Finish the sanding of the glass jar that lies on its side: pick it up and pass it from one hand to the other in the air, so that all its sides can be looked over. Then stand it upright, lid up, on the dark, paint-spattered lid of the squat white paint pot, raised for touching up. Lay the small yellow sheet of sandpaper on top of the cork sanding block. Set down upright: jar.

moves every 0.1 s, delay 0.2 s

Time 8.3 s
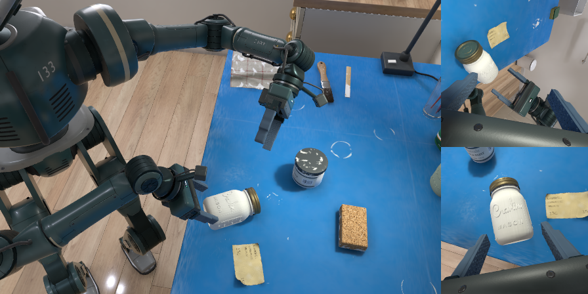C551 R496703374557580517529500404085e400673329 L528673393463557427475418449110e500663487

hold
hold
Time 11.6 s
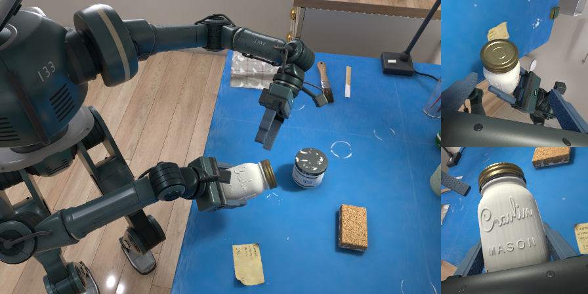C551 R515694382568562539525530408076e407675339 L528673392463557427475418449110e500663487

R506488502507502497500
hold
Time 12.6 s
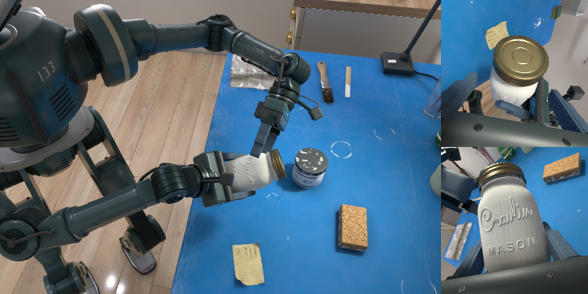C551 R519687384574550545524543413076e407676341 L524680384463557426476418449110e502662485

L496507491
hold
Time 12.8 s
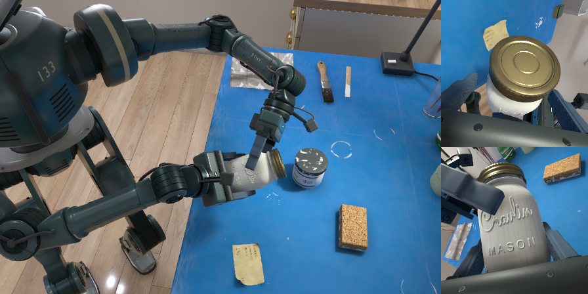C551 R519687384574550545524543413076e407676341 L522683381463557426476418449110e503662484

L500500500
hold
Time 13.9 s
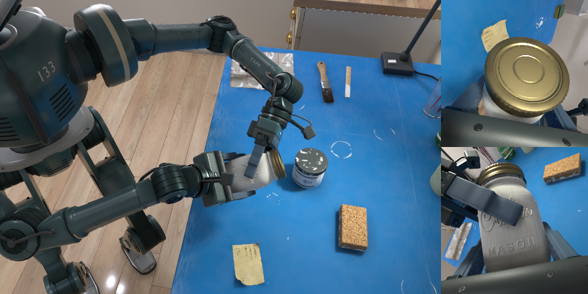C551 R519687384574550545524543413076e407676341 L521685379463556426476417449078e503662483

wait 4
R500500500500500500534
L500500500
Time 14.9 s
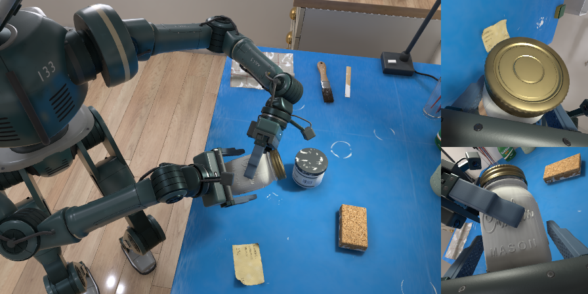C551 R519687384574550545524543413101e407676341 L521685379463557426476418449078e503662483

hold
R499500500
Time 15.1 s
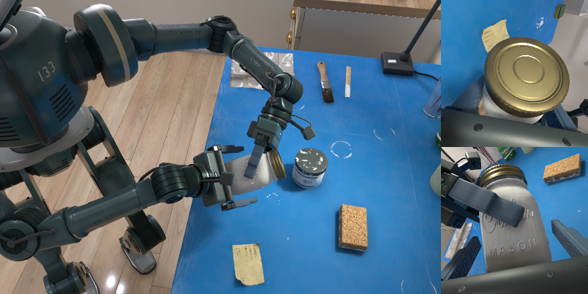C551 R519687384574550545524543413110e407676341 L521685378463557426476418449078e503662483

R492495495e495504496
R481487488
R470479481499500500500 L502492502500500498500
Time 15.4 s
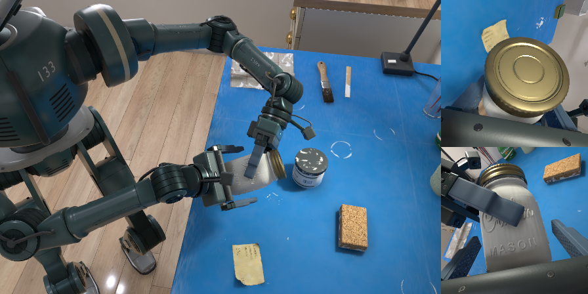C551 R518686384574550545524543413110e407676341 L521685378463557426476418449078e503662483

R463474476498500500500 L508479505501499493500
R460471473496501501500 L513466509502499489500
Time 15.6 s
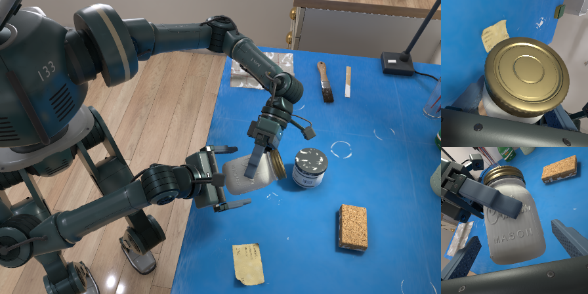C551 R511682380574550545524542413110e402678335 L521684379464557426475418449078e503661483

R460470472494501502500 L517457511502499486500
R461469472492502502500 L519453512502499485500
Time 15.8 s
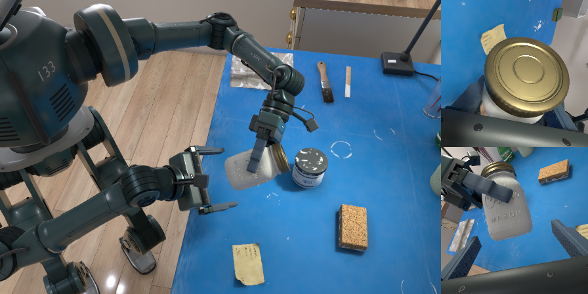C551 R503676374574552543523540411110e397677329 L524677381469561427469421447078e504658484

R461469472490502502500 L519452512503499484500
R462468471489503503500 L519452512503499484500
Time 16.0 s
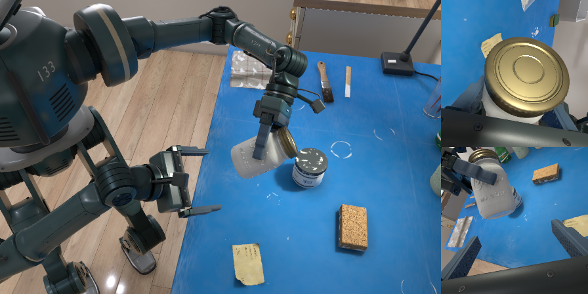C551 R494669368574555538521535409110e392674322 L529667383477565428460426446078e505654485

R462467471489503503500 L520451512502499484500
R462468471489503503500 L521457513502499484500
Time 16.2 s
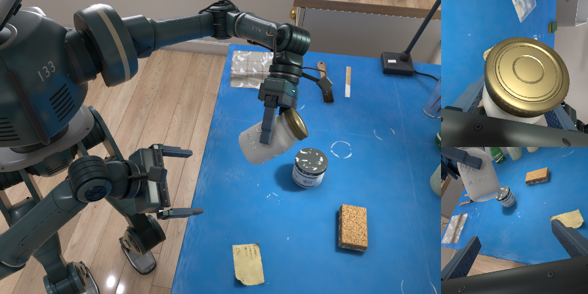C551 R486662361574559532518528406110e388670316 L533657386486569429452433444078e506649484

R461468471488503503500e483474480 L522466514503499483500
R461468471488503504500 L523479514503499482500
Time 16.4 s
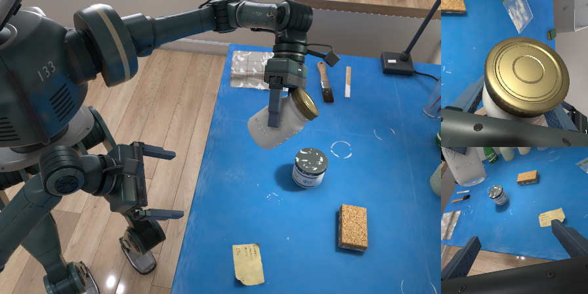C551 R478656355573563525516521403110e384664311 L537647389495571430445440443078e507644484

R462468471489503504500 L523494514503499482500
R466471474490502503500 L523511514503499482500
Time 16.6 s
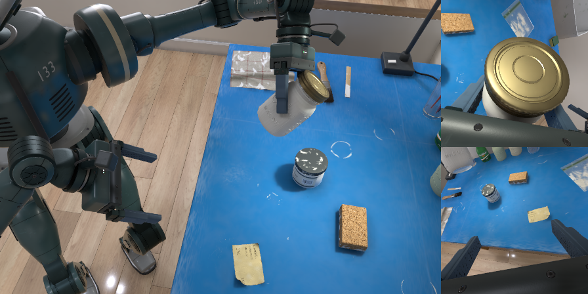C551 R471651350573566519514514402110e382661309 L541643391503573431439447441078e507642483

R473477479492501502500 L523526514503499482500
R482485486494501502500 L524537514502499482500
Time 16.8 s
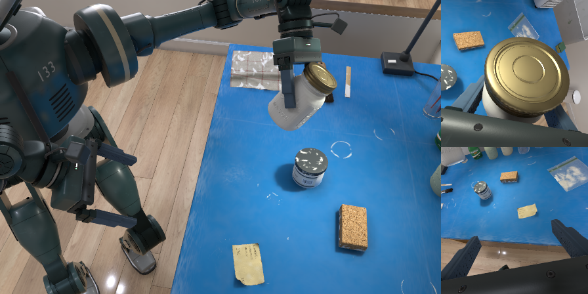C551 R463644344571569512511507401110e378655305 L546643394513573433433457440078e507643484

R492493494 L524543514502498482500
L523546513503498483500e480542505
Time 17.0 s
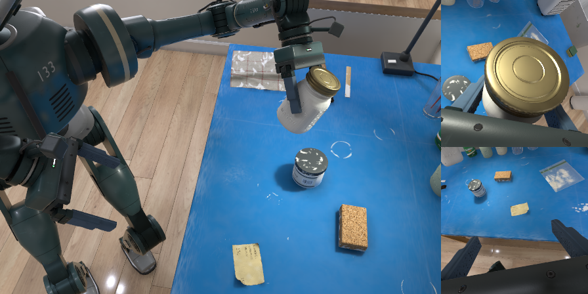C551 R458639340570571507510500400110e373649302 L553652398526571435427470438078e505656484

L522546513503499483500e477537507
L521545513503499484500e476533506
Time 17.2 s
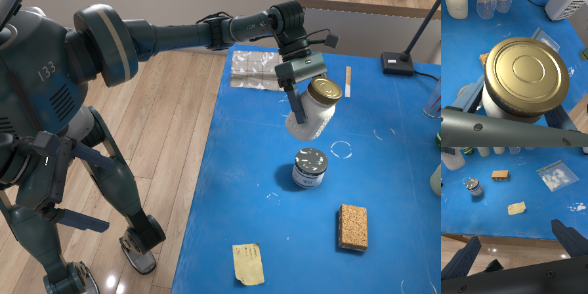C551 R457639339570571507510500400110e373649302 L558662401536569437425481437078e500666485

L518544511502499486500e476530505
L513540508501499490500
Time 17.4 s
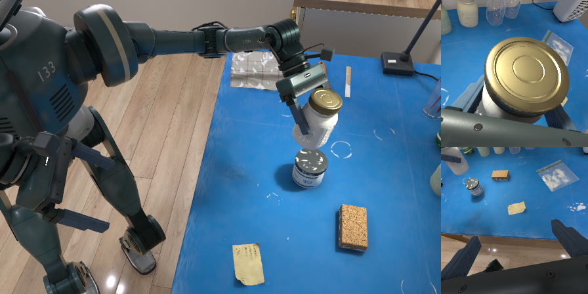C551 R457639339570571507510500400110e373649302 L561670403543566438424490436078e498669486

L506533504501500495500
L502521502500500498500
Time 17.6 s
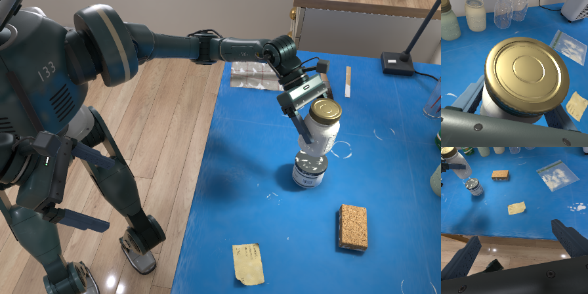C551 R457639339570571507510500400110e373649302 L565681405550562439424499436078e491679487

L500508500
L500501500
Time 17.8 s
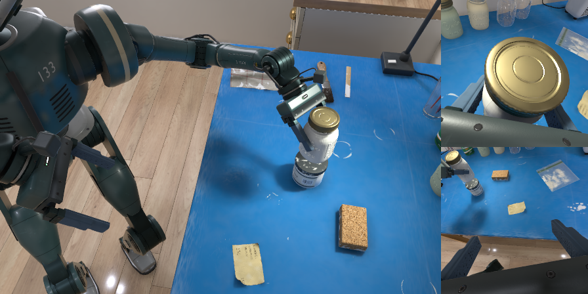C551 R457639339570571507510500400110e373649302 L566686406551561440423501436078e489680487

hold
hold
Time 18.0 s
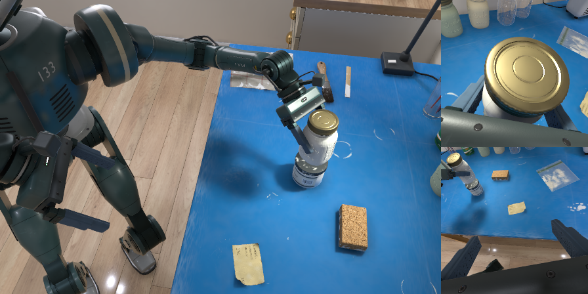C551 R457639339570571507510500400110e373649302 L566687406551561440424500436078e488681487

hold
hold
L500498500
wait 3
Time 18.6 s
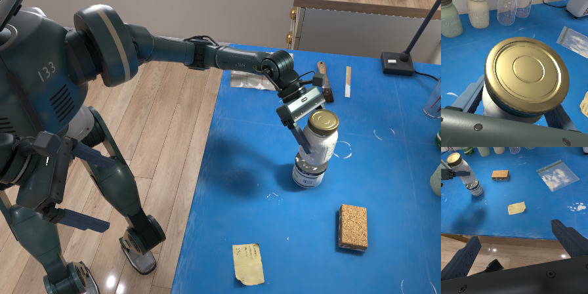C551 R457639339570571507510500400110e373649302 L566687406551561440423500436078e488681487

L499509501
L499519502
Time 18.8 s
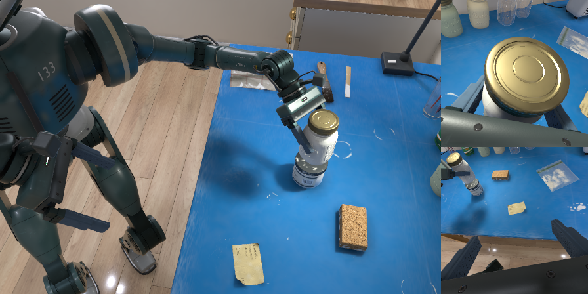C551 R457639339570571507510500400110e373649302 L566687406551561440424500436078e488681487

L499521503
L499516502
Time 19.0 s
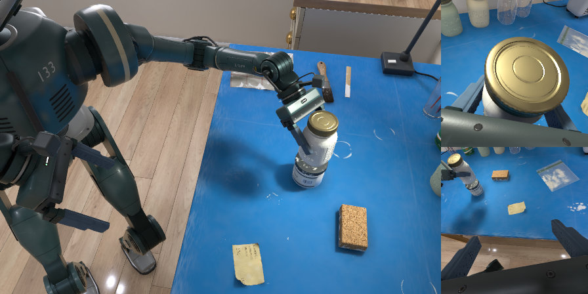C551 R457639339570571507510500400110e373649302 L566691406551561440424500436078e486683487

L500508501500500501500
L500503501
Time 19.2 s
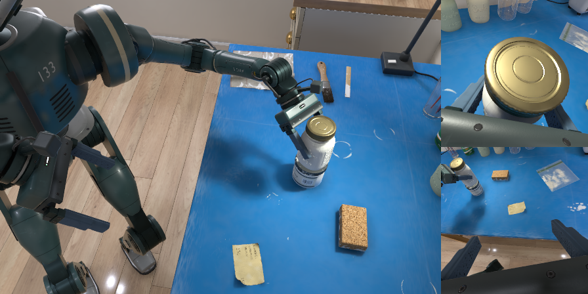C551 R457639339570571507510500400110e373649302 L566694406551561439423500436078e485684487

hold
hold
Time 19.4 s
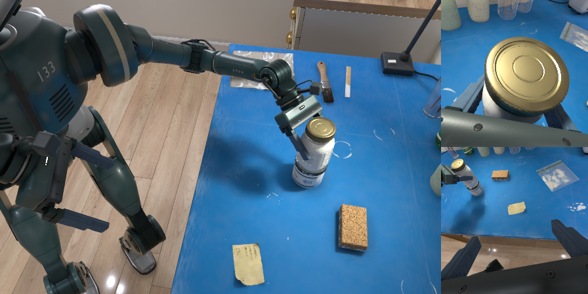C551 R457639339570571507510500400110e373649302 L566694406551561439423500436078e485684487

L499502501500500500532
L499501501
L499500501
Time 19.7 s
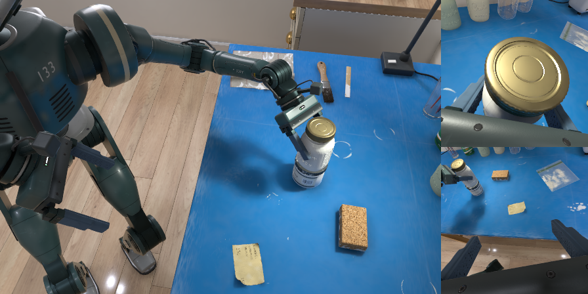C551 R457639339570571507510500400110e373649302 L566694406551561439423500436078e485684487

L498497502
L489494513
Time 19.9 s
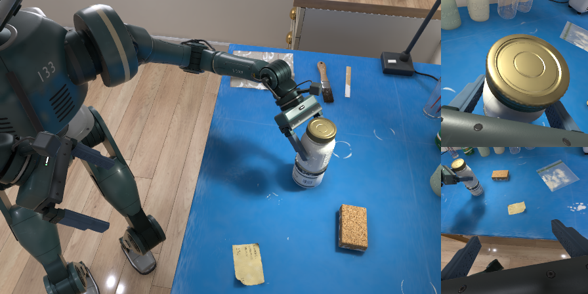C551 R457639339570571507510500400110e373649302 L566695407551561439423500436092e485684487

L479492525
L471490534
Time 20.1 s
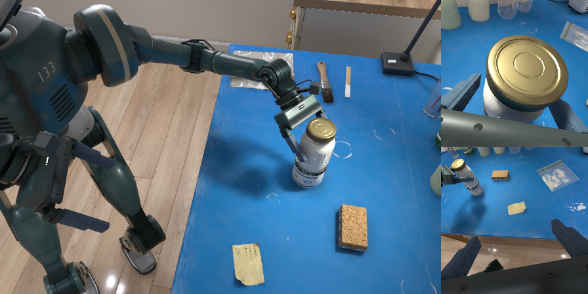C551 R457639339570571507510500400110e373649302 L565694407551561439423500436105e485684488

L466490536500499500500
L462492527501496501500
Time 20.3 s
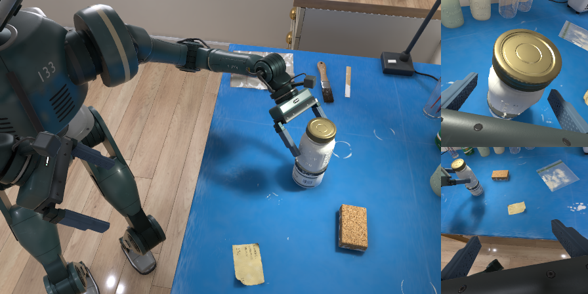C551 R457639339570571507510500400110e373649302 L560692414551561439424500436110e476686492

L461497511501493502500
L468505485501489504500
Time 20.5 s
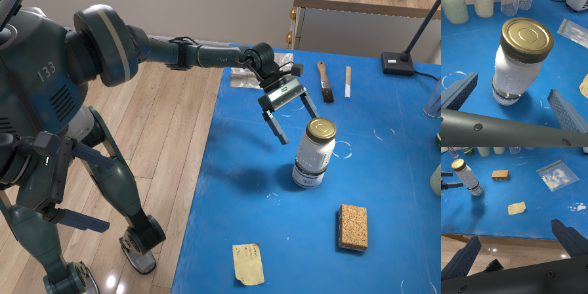C551 R457639339570571507510500400110e373649302 L554690420552561440424500435110e471687494

L477512462502486504500
L483514451502485504500
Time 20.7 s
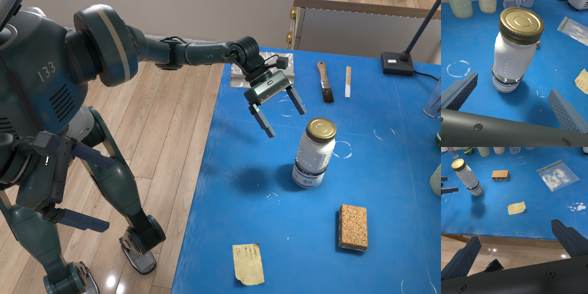C551 R457639339570571507510500400110e373649302 L544689423555562444429499430110e463690495

L484514452501485504500e531512468
L485512455501485503500e532513461
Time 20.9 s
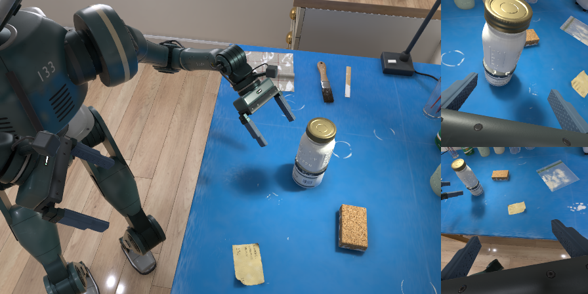C551 R457639339570571507510500400110e373649302 L540691416558564449435498424110e466691493

L486511456501486503500e539503463
L486510460501488503500e556473479
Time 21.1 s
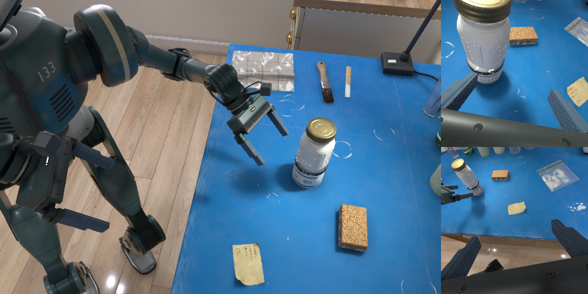C551 R457639339570571507510500400110e373649302 L536695403562567459447497415110e476695482

L488510466501490503500e563454485
L490511472501490503500e553457478
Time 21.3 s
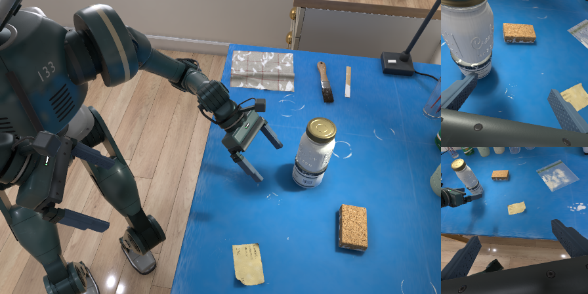C551 R457639339570571507510500400110e373649302 L533697393565568466456497410110e487691477

L490511473501490503500e539473466
L490511471501490503500e528485458
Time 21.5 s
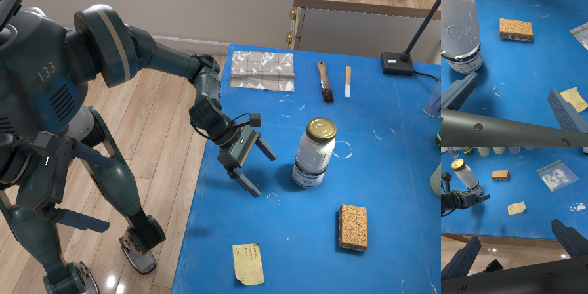C551 R457639339570571507510500400110e373649302 L531698387566569470461497408110e494685475

L489511469501491503500e519494452
L487511465501490504500e512500445
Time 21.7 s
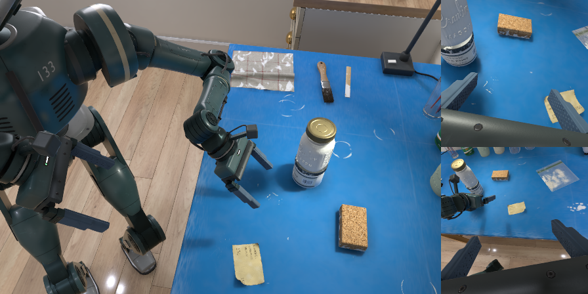C551 R457639339570571507510500400110e373649302 L529700382567570475468497405110e503679467

L485513458501487504500e506504435
L483513452502486504500e498505429
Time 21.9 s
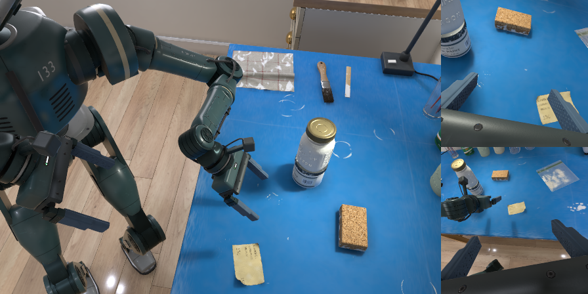C551 R457639339570571507510500400110e373649302 L526703373568571483477498403110e508678451

L482513451502486504500e493500430
L483511456501487503500e492492439
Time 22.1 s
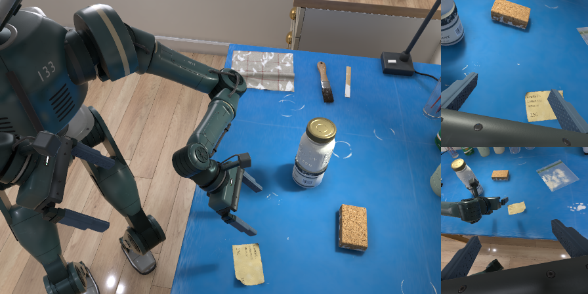C551 R457639339570571507510500400110e373649302 L523705366567573488485498401110e508679443

L487509465500489502500e493488452
L491506476500493502500e495489469
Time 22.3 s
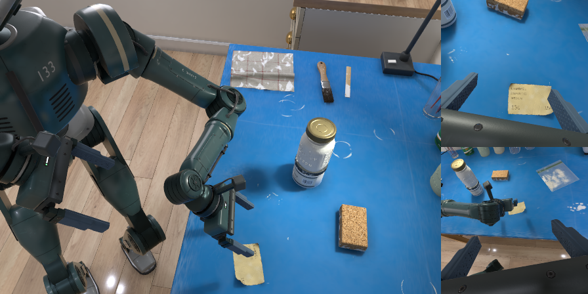C551 R457639339570571507510500400110e373649302 L519708355566575497496500400110e507679428

L496503489e498495486
Le500499497
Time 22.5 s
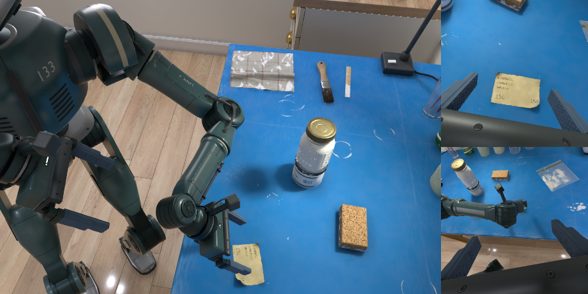C551 R457639339570571507510500400110e373649302 L516710346565576504506500400110e504675414

L500501501500500500500
L500500500
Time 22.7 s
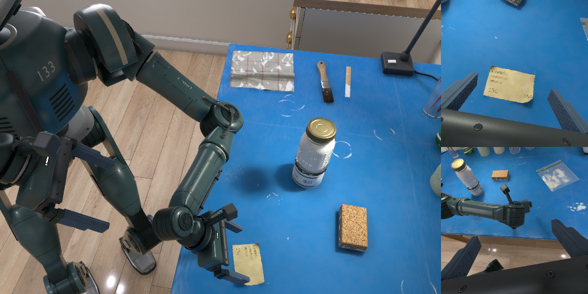C551 R457639339570571507510500400110e373649302 L515711345564576505507501400110e504675413

hold
L503506500e502498502
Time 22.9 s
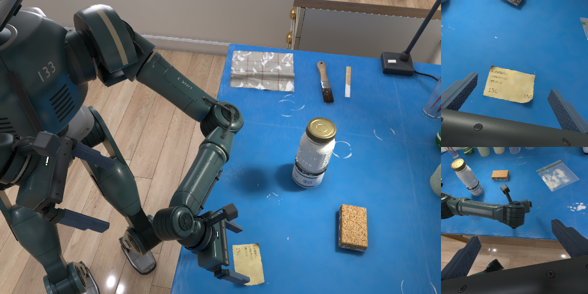C551 R457639339570571507510500400110e373649302 L515711345564576505508501400110e504675413

L509517501e505494505
L513526502500501500500e507491506
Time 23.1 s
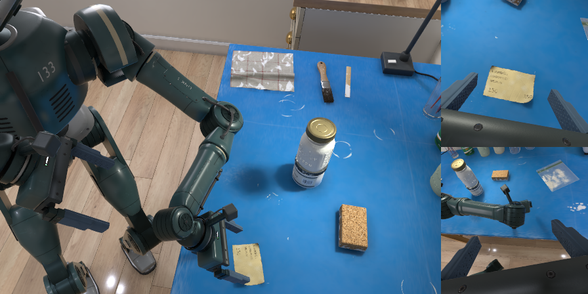C551 R457639339570571507510500400110e373649302 L515711345564576505508501400110e504675413

L513530502e507490504
L509528502e505492501
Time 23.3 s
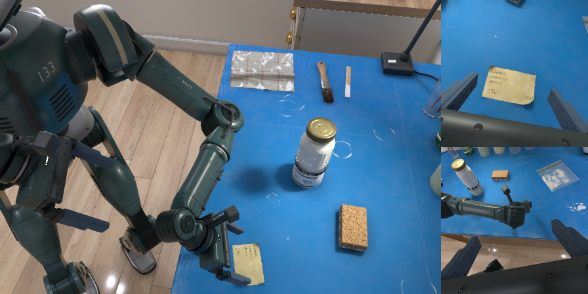C551 R457639339570571507510500400110e373649302 L517714345564576505507501400110e505674414

L505522501e503494499
L501515501e501496498
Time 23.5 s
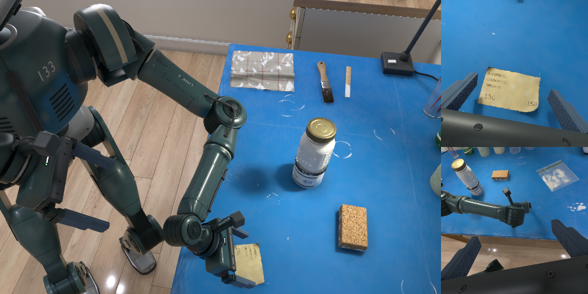C551 R457639339570571507510500400110e373649302 L520722345565576505506501400110e507671414

L500511500e500499499
hold
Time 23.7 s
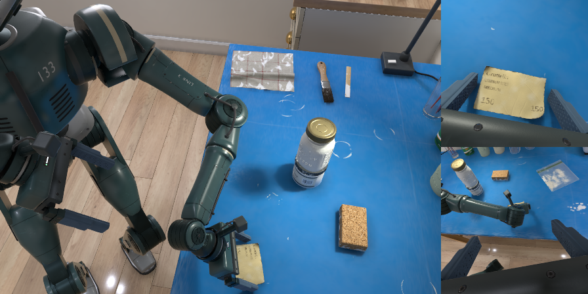C551 R457638340570571507510500400110e373649302 L521725345565576504506500400110e507669413

hold
hold
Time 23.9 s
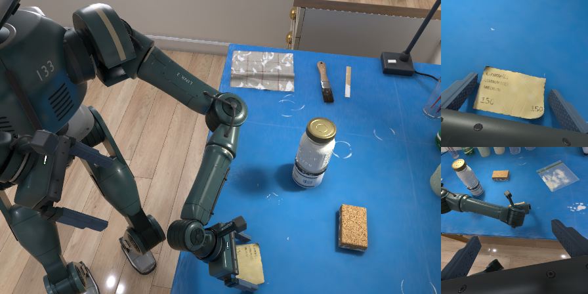C551 R457638340570571507510500400110e373649302 L521725345566575505506500400110e508669413

L500507500500500502460
L500504500500500502460e502496501
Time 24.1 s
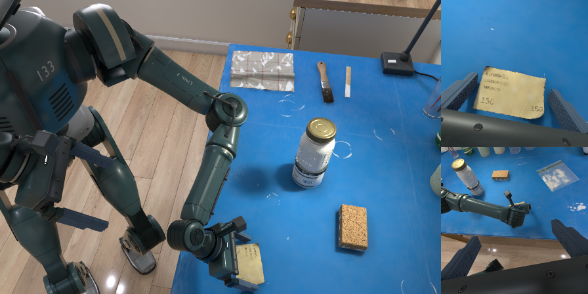C551 R457639340570571507510500400110e373649302 L521725345566575505506500400110e508669413

L500503501500500502460e502495501
hold
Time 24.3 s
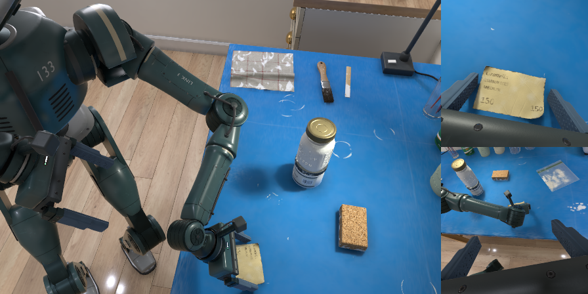C551 R457639339570571507510500400110e373649302 L521725345565576504506500400098e508668413

hold
hold
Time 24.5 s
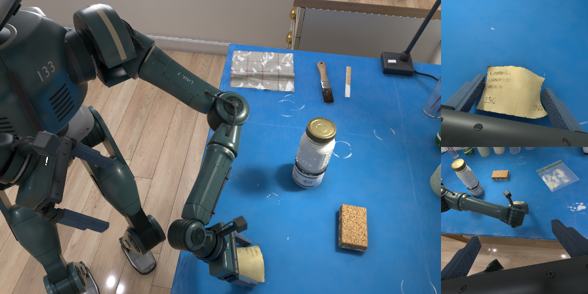C551 R457639339570571507510500400110e373649302 L521725345565576504506500400080e508667413

hold
L500501500
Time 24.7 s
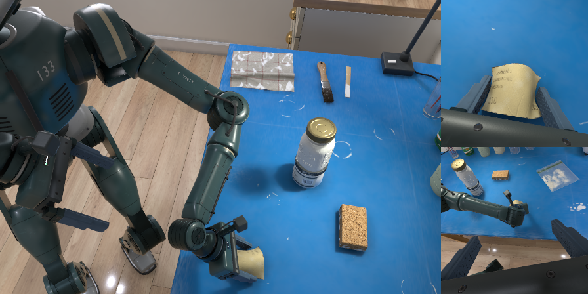C551 R457639339570571507510500400110e373649302 L521725345565576505507500400069e508667413

L501490500e505488499
L504477501e510476500
